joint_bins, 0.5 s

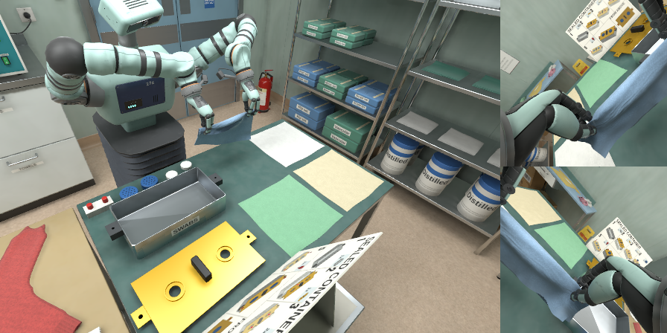R joints 136 35 -92 102 -122 90 -109, 484 70 1036, 0 0 -100, 100 1 0, 2, tips 13 29 106, 19 43 106, 4 43 107. L joints -25 129 53 120 109 -69 81, 481 260 1036, 0 -1 -100, -100 -1 0, 0, tips 13 -28 105, 21 -40 105, 4 -41 106. Torso joints 170. Base. Camera 1123 -321 1517, -55 52 -65, 64 76 6

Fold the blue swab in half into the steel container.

129 124 128 125 128 129 127 0 128 128 128 128 128 128 128 128 128 128 124 127 129 127 128 125 0 128 128 128 128 128 128 128 128 128 128 128 128 128
